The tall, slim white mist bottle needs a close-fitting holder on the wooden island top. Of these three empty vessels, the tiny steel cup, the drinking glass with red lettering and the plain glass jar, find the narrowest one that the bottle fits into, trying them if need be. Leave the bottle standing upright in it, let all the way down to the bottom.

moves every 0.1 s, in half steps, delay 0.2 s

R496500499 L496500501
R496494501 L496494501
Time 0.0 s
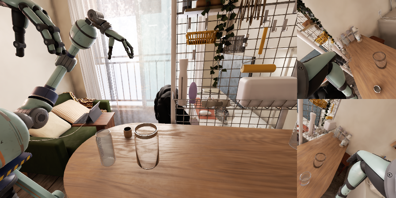C520 R431495337501600500599499483096t515488623i521606624m504606625r487607622e370484275 L459505433500600500401500517096t515512623i521394624m504394625r487393622e371508454

R496482501e520492504 L496482501e521476488
R497466501e518474502 L496466499e520460490
R497452501e518462504 L496452499e521446488
R496444499e518462510 L496444499e522442482
R496448501e518466508 L496448501e522444482
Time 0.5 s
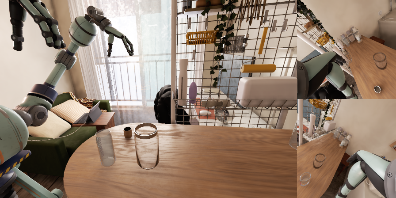C520 R431488337500600500599500483096t515488623i521606624m504606625r487607622e370478275 L459498433500600499401500517096t515512623i521394624m504394625r487393622e372502453

R496456501e520466504 L496454501e521450488
R497458501e520466502 L496460501e520452490
R498456499e520466502 L496456501e521450488
R496458499e518464502 L496456501e521450488
R496462499e519466500 L496460501e520454490
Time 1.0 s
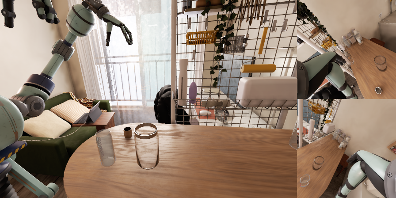C520 R431476337500600500599500483096t515488623i521606624m504606625r487607622e370466276 L459486433500600499401500517096t515512623i521394624m504394625r487393622e372489453

R496470501e520466496 L496472501e518460497
R496484501e522482496 L496484501
hold
hold
hold
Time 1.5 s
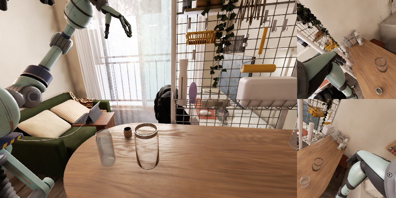C520 R430470337500600500599500483096t515488623i521606624m504606625r487607622e370458275 L459480433500600500401500517096t515512623i521394624m504394625r487393622e371483454

L496498499
R496498501 Lr500501500
L500502500497496497500m500501500
L508508501492490493500t500499500i500501500
L520514504486482491500t500496501i500502501r500501500
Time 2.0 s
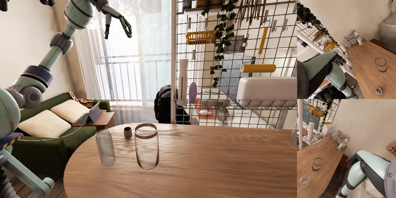C520 R431470337500600500599500483096t515488623i521606624m504606625r487607622e370459275 L460480433500600499401501516096t515512623i521394624m504394625r487394622e371483454

L526520504483476488500t500499500i500501500m500501500
L530522503481472486500t500499501i500501501m500502500r500502500
L530524503480470485500i500502501m500503500r500502500
L530524503480470485500t500499501
L532524504480470485500t500498500i500501500r500501500
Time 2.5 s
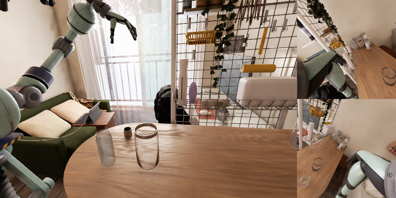C520 R431470337500600500599500483096t515488623i521606624m504606625r487607622e370459275 L468485433512598485401512494096t515510624i521396625m504396625r488396622e370489458

L532524504480470485500t500496501r500501500
L532526504478470485500t500491502i500502500m500502500r500502500
L531526501478472485500t500498501i500501500m500501500r500502500
L531524501480470485500t500494501i500505501m500502500r500503500
L531524501480470485500t500504499i500501500r500501500
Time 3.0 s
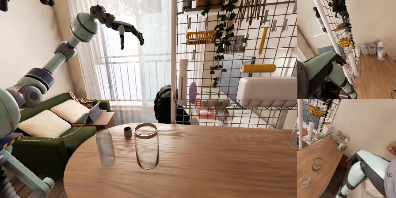C520 R431470337500600500599500483096t515488623i521606624m504606625r487607622e370459275 L479493433532590472410520462090t515504625i521399625m504399625r488399622e369495462

L531526501480470485500t500501499i500502500m500503500r500502500
L531526501480470485500t500497501i500504501m500503501
L531526501480470485500t500501500i500501500m500501500
L531526501478470485500t500501500r500502500
L531524501478470485500t500493501i500503501m500502500r500503500
